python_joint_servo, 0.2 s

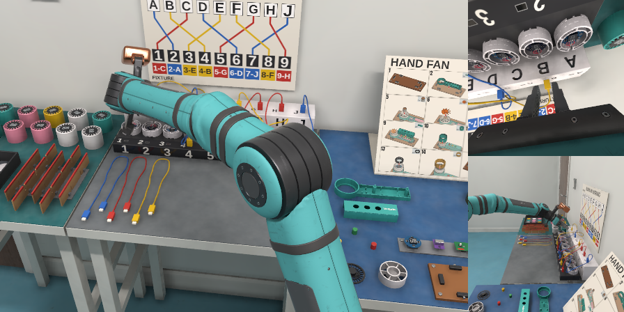R joints -7 26 80 -57 44 77, 1044 -6 914, 65 -50 -57, 61 79 0, 24. Base. Camera -111 387 1607, 70 -39 -59, -49 -87 0
arm.servo_j([-0.127, 0.452, 1.401, -0.996, 0.764, 1.347])
arm.gripper.move(0.024)
base.move(0.000, 0.000, 0.000)

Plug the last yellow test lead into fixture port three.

arm.servo_j([-0.148, 0.407, 1.373, -0.673, 0.898, 1.094])
